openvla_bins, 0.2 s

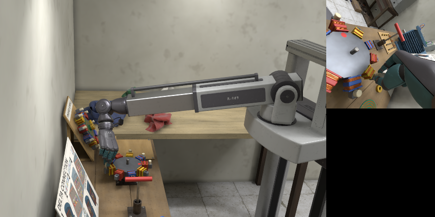R -236 226 1673, -29 92 26, 51 38 -77, 0, tips 15 39 122, 16 62 122, 7 33 74, -8 29 66, -17 31 59. Base. Camera 986, 7 -91 -40

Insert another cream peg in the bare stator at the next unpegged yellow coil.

128 133 131 128 128 128 0 128 128 128 128 128 128 128 128 128 128 128 128 128 128 128 128 128 128
